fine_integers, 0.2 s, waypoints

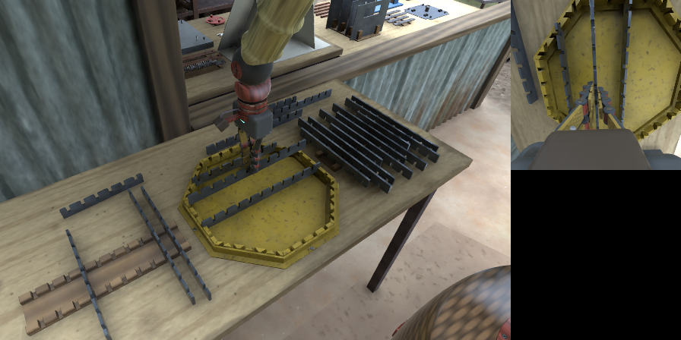R 682 32 71, 0 -3 -100, -100 -10 0, 6. Base. Camera 141 358 662, 61 -38 -69, -50 -86 3
68235,3202,7070,23101,-20988,250,555,0,0,0

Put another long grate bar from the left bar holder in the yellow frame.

68286,3162,6889,23203,-21013,218,0,1,-1,1
